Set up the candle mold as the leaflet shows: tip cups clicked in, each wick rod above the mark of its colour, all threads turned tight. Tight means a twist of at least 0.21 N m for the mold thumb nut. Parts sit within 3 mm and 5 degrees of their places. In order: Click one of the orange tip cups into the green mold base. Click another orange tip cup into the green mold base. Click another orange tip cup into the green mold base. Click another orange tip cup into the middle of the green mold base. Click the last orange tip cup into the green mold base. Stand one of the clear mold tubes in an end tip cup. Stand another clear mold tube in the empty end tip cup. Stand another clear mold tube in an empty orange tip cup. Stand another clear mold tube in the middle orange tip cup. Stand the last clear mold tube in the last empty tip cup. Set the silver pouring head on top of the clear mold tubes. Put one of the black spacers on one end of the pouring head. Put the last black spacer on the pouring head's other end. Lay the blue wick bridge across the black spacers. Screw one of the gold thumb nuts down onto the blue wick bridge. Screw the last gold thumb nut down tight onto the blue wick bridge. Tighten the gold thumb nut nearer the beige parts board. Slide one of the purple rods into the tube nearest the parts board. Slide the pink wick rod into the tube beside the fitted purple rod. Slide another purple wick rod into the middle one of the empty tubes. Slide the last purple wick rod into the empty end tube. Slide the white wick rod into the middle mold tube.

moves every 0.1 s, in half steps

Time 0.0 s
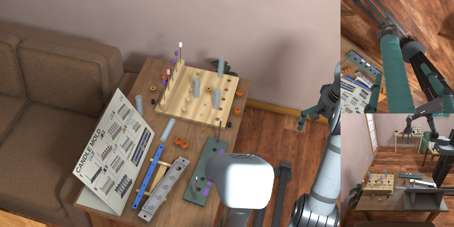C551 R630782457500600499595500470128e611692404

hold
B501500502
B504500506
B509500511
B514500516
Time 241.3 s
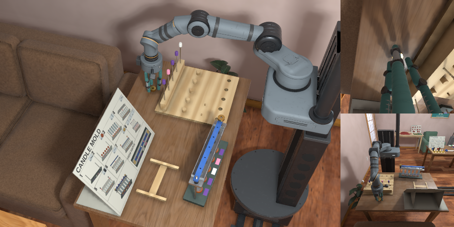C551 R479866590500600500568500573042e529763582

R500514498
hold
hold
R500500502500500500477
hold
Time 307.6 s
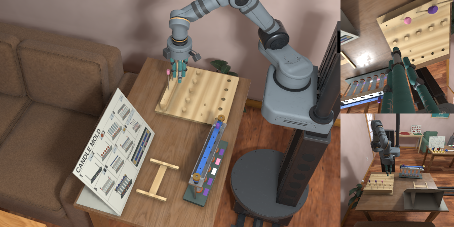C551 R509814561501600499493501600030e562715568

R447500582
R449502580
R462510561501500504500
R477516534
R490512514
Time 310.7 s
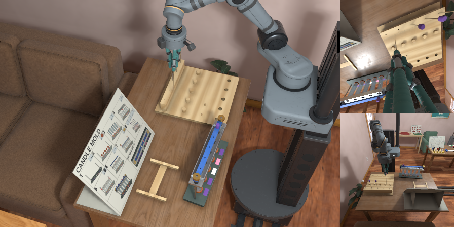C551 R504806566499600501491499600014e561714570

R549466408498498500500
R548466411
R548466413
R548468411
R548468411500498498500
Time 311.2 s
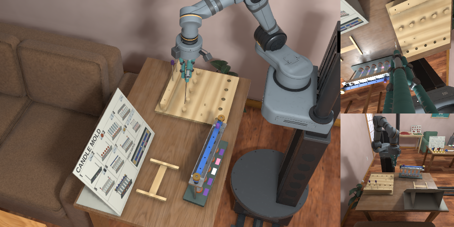C551 R517796541498600500491499600014e572707561

R548466411
R548466411
R548466411
R546468411
R546468411500498500500
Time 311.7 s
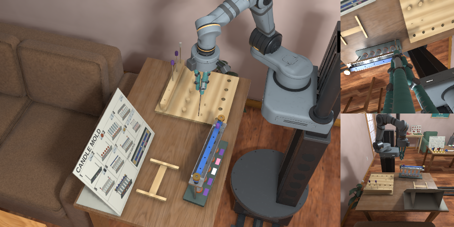C551 R532786514499600501490499599014e577704552

R548466411
R546468413
R543472420
R532488440
R520502462e499510480
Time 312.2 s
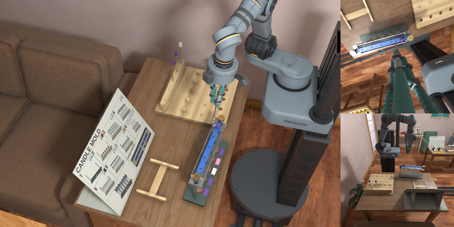C551 R543779492498600501489498599014e577704541

R510506484498498498500
hold
hold
hold
R497504496
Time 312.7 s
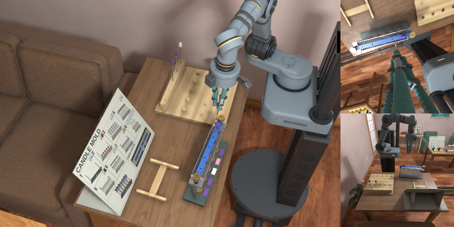C551 R544779490499600500488499599014e577705540

R495506495498500498500
R493508495
R493508495498500498500
R493506493498500498500
R495506495
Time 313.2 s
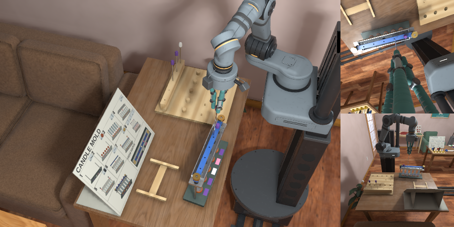C551 R543781489500600499488501599014e575706538

R498510498498500500500
R500512500
R502510500
R502508500
hold
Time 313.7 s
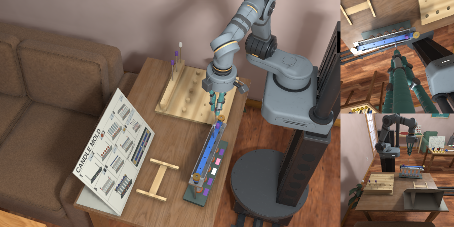C551 R543784488500600498488502599014e575706539

hold
R500500500
hold
R500512500
R500534500
R500550500
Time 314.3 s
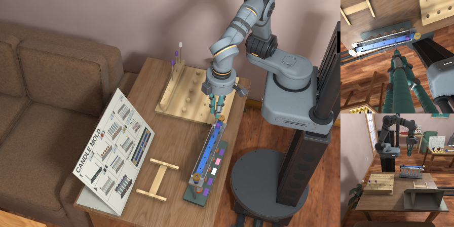C551 R543789488500600498488502599014e575707538

R500556498
R500556500
R500556500500500500500
R500556500
R500556500e494520487
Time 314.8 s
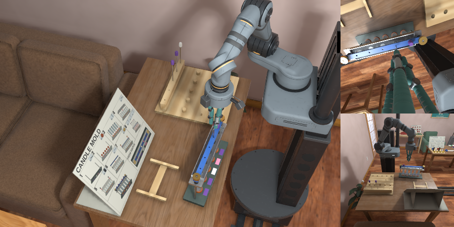C551 R543805488501600499488501599014e573710535

R500556500e494524487
R500556500
R500554500
R500548500500500498500
R500536500
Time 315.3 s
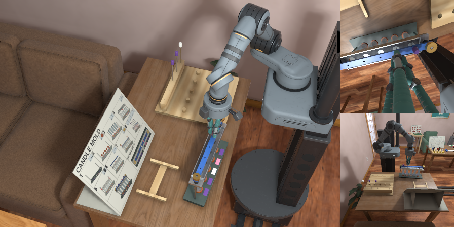C551 R543820488502600499488501599014e571716531

R500518500
hold
hold
hold
R500502500
R500506500
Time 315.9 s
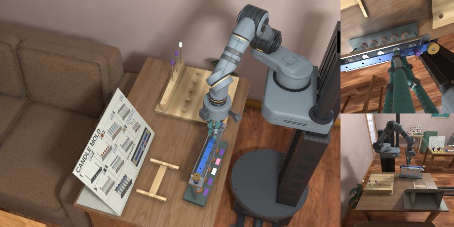C551 R543821488501600499488502599014e571717531

R500510500500500502500
R500510500
R500508500
R500504500498500500500
hold
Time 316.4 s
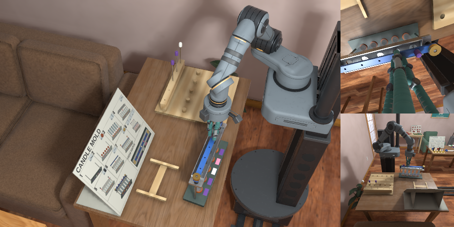C551 R543823488500600498488502599014e571717530

hold
R500502500
R500500500500500500511
hold
hold
hold
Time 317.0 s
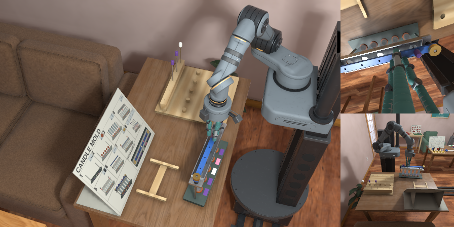C551 R543823488500600498488502599023e571717531

R500494500
R498468502
R496442513500500500505
R483452545
R469474580
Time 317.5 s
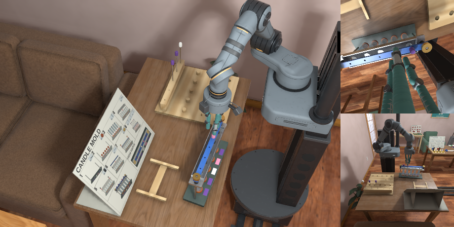C551 R541814492500600498488502599030e573713536

R462492600
R460498602
R460502602502500502500
R460502600
R460500600
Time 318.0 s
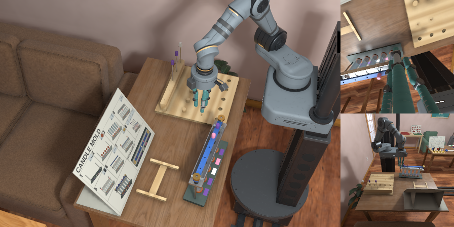C551 R531813520500600498488502599030e572710552

R460500602
R460502602
R460502602
R462500602504502501500
R462500600e487514541
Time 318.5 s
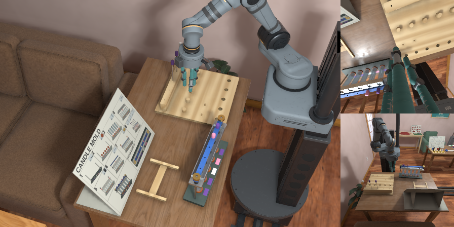C551 R520813548500600498489502599030e569711565

R460500600
R462502602
R460502600
R460502600
R462500598
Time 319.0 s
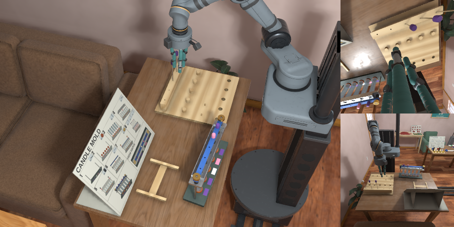C551 R509813576500600498489502599030e563716577

R465502593502500502500
R473510569
R484518539
R492512515
hold
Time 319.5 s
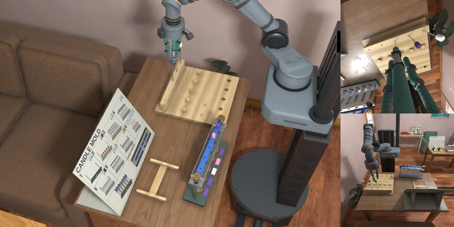C551 R503816592500600499489501599030e557721584

hold
hold
R500518498502500500500
R500534498
R498538500502500500500
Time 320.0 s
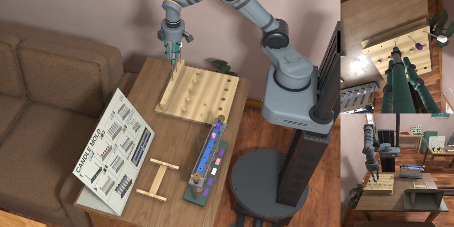C551 R503820592500600500489500599030e556722584

R500534500
R502520500
hold
hold
R498500500500500500477
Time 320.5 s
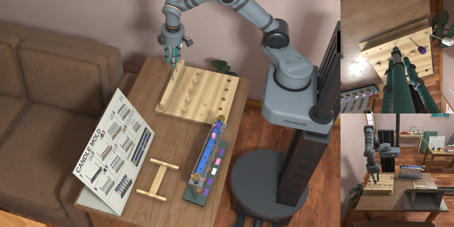C551 R503824592500600500489500599030e555724584

hold
R500500500
hold
hold
hold
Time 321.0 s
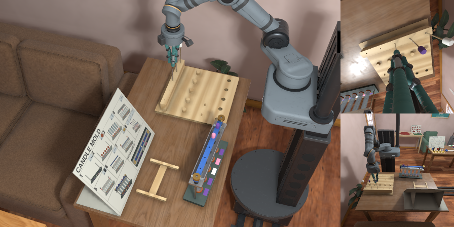C551 R503824592500600500489500599014e555724584

hold
hold
R500468500
R502438498
R505430479
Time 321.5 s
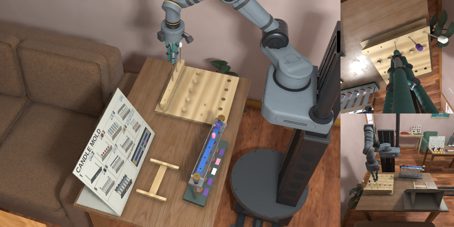C551 R503818592500600500489500599014e557721584

R511438458
R518452428500498500500e529476467
R523468409
R526474402500498498500
R524476401498496498500
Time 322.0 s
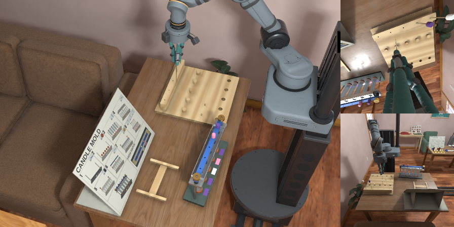C551 R508805572499600501487498599014e565713574

R524476401
R524476403
R524474403500498500500
R524474403
R524476405498498500500
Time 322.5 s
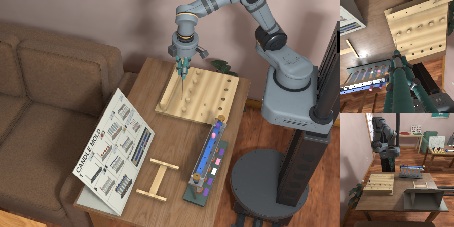C551 R514798545498600502485498599014e569709562

R526476404498496498500
R526474402
R524474403500498500500
R522476403500498500500
R524476403
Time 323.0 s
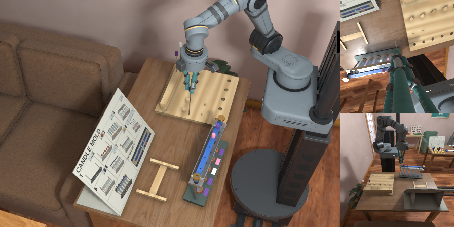C551 R521791519498600501483498599014e570707551

R524476403500498500500
R524476405500496500500
R526476404
R524474405498498500500
R522476405e488518439
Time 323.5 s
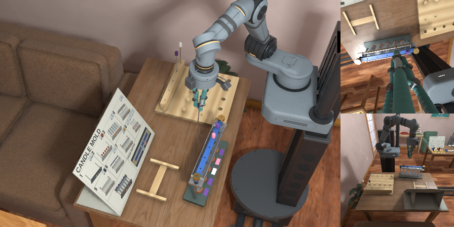C551 R528785494498600502481498598014e568708535

R522476405500498500500e489518435
R524476405
R523480409498498500500
R517494434500498502500
R508508464500498502500
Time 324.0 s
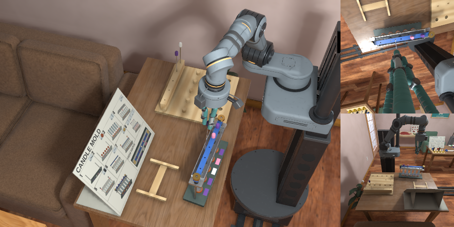C551 R534779469498600501479498598014e566712517

R504508485
hold
hold
R500500500
R498502498498500498500
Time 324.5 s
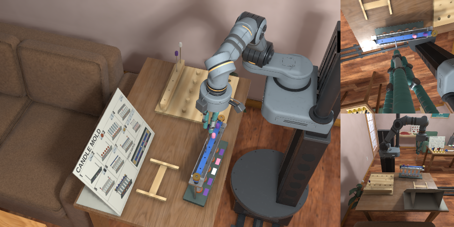C551 R535780466497600501479498598014e566712515

R495506495495500497500
R493508495495500495500
R493508495495500497500
R493508495495500497500
R498508498
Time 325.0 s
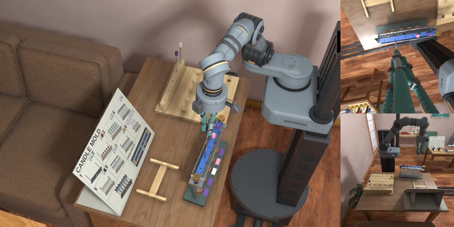C551 R533782464501600497479503598014e564714516

R498510500498500500500
R500512500
R502510500
hold
hold
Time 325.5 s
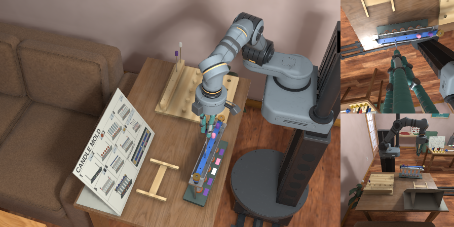C551 R533784464500600497479503598014e564714516

R500524500
R500548500
R500556498
R500556498
R502556500
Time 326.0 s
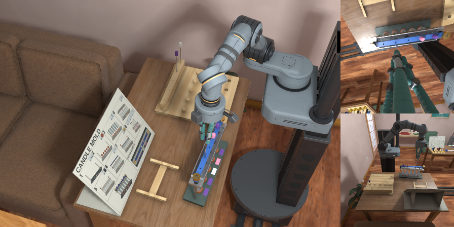C551 R533796464501600497479503598014e563717516

R502556500
R500556500
R500556500500500498500
R500556500
R500556498
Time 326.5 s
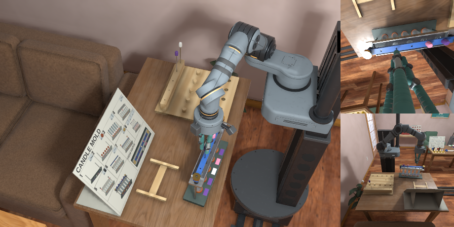C551 R533812464502600497479503598014e562723514

R502550500
R502542502
R500524500
hold
R500500500
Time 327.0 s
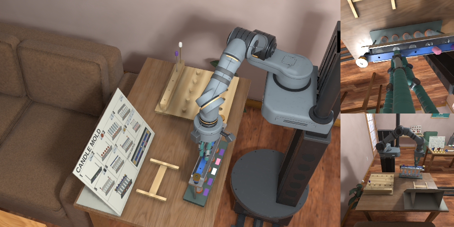C551 R533821464501600497479503598014e561726513

Re504510499
hold
hold
hold
R500504500500500502500
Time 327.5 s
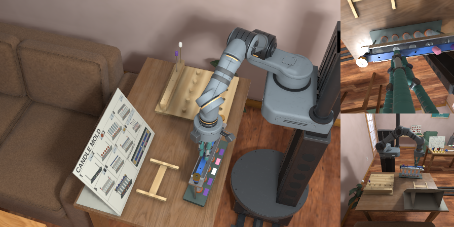C551 R533821464501600497479503598014e561727513

R500510500
R500512500
R498510500
R500508500500500500500
hold
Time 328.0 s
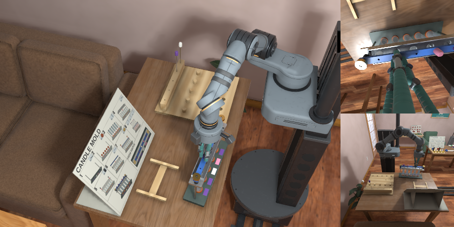C551 R533824464500600497479502598014e561728513

hold
R500502500500500500511
hold
R500502500
hold
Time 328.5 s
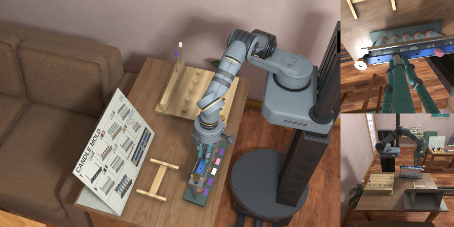C551 R533824464500600498479502598025e562728513

R500488502
R500460502
R495444519500500500505
R489456557
R483476590502498500500
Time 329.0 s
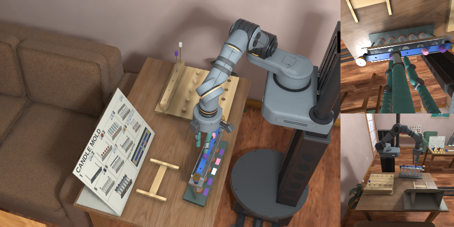C551 R532815470500600497479502598030e563722519

R481490603
R481498605
R481500605502498500500e512486569
R481500605e511492565
R481500607
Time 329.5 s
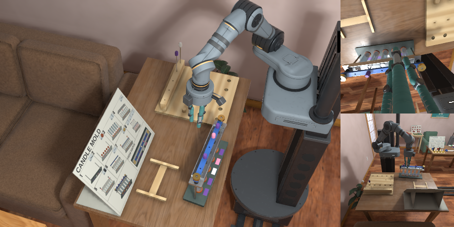C551 R526813502500600498477502597030e566717538

R481500607502498500500
R481502605
R481500605
R481500605502500500500
R481500605
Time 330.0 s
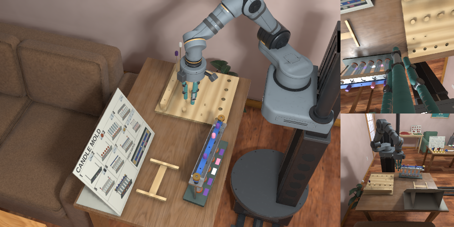C551 R521813531500600498476502597030e568713555

R481500605502498500500
R481500605
R481500605502498502500
R479500607
R479500607
